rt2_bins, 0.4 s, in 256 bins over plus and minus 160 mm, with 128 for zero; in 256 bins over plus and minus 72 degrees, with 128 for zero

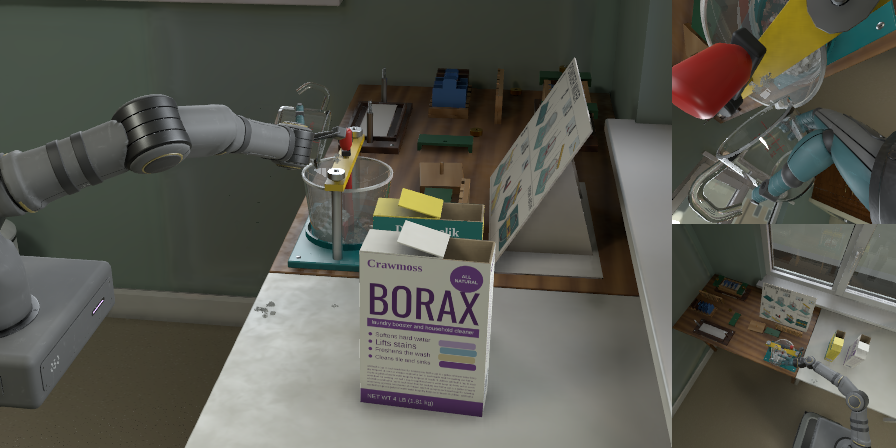R 390 558 203, -14 95 26, -19 24 -95, 81, tips 11 -11 103, 18 84 105, 3 81 106. Base. Camera 744 -1123 821, -15 89 -42, 99 16 -1

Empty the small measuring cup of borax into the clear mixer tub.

0 117 129 122 124 99 129 47 128 128 128 128 128 128 128 128 128 128 128 128
